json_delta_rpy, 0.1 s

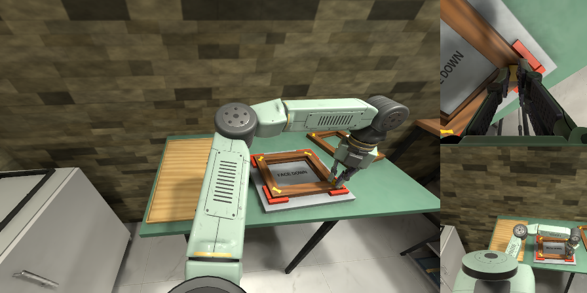R 519 -468 61, 0 1 -100, -73 -68 0, 12. Base. Camera 241 -16 489, 77 -15 -62, -19 -98 0

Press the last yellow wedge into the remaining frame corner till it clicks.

{"arm": {"grip": 0.06}}
